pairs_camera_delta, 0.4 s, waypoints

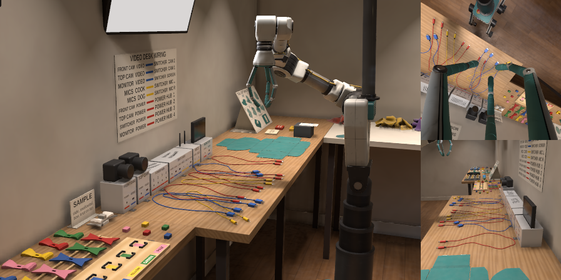R 203 -137 1987, 0 98 22, -36 20 -91, 41, tips 0 -41 200, 17 10 199, -17 10 199. Base. Camera 717, 0 -98 -22

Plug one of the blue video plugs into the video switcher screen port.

position x=+3 y=+58 z=+131 rotation rx=+0.4 ry=+14.9 rz=+3.5 grip=+1 thumb thumb_x=+0 thumb_y=+0 thumb_z=+0 index index_x=+0 index_y=+0 index_z=+0 middle middle_x=+0 middle_y=+0 middle_z=+0 | base forward=+0 left=+0 turn_left=+0.0
